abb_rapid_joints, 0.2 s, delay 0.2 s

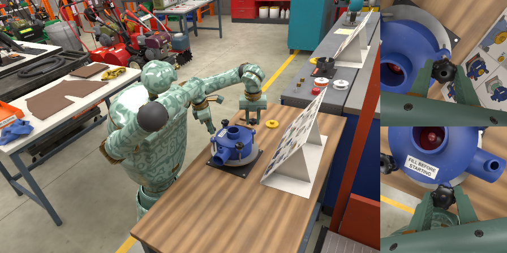R joints 145 3 -92 112 -90 85 47, 342 85 1039, 20 15 -97, 60 -80 0, 32. L joints 116 46 -76 108 -127 139 125, 477 212 1036, 0 -1 -100, 92 39 0, 32. Torso joints 211. Base. Camera 879 -692 1717, -53 63 -57, 81 57 -13
T_ROB_R: MoveAbsJ [144.9,2.6,-91.8,111.9,-89.9,84.6,46.5], vmax, fine, tool0;
T_ROB_R: g_MoveTo 32.2;
T_ROB_L: MoveAbsJ [116.2,46.0,-76.1,107.8,-127.4,138.7,125.3], vmax, fine, tool0;
T_ROB_L: g_MoveTo 32.2;
Set_torso [211.4];
Set_base [0.0,0.0,0.0];

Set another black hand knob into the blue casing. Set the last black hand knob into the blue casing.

T_ROB_R: MoveAbsJ [142.5,1.6,-93.9,114.2,-92.9,81.3,50.7], vmax, fine, tool0;
T_ROB_R: g_MoveTo 0.0;
T_ROB_L: MoveAbsJ [112.1,47.0,-75.5,109.9,-128.3,135.6,127.6], vmax, fine, tool0;
T_ROB_L: g_MoveTo 0.0;
